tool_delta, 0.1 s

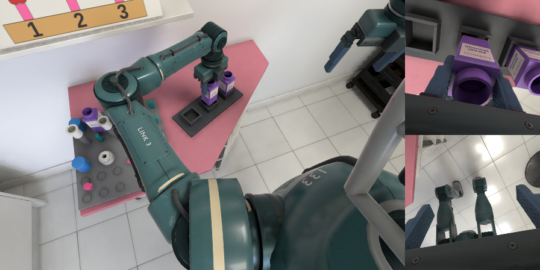R 362 348 352, 0 100 0, 100 0 4, 110. L 32 581 476, 0 100 0, 74 0 67, 45. Base. Camera 705, 1 90 44, 100 -1 0

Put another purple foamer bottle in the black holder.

L499500505501500499490 B500500500
